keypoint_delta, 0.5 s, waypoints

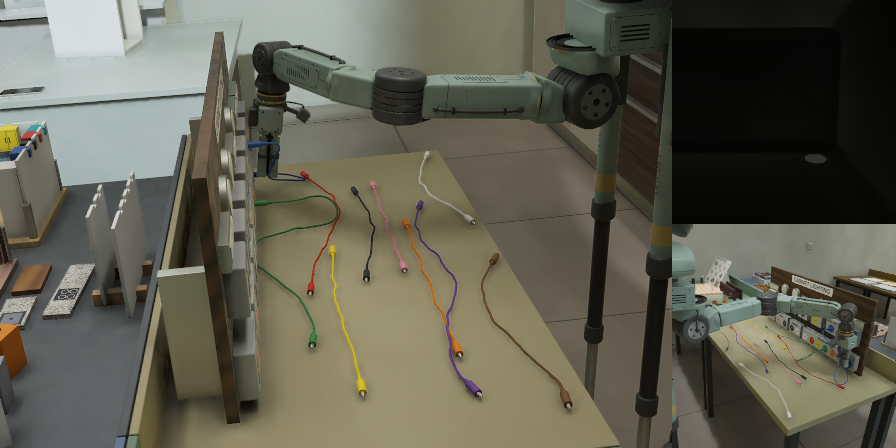R -196 660 1805, -15 99 -2, -8 0 100, 11. Base. Camera 723, -3 41 91, 100 7 0

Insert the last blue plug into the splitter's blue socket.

R501500500501500488498500512 B500500500
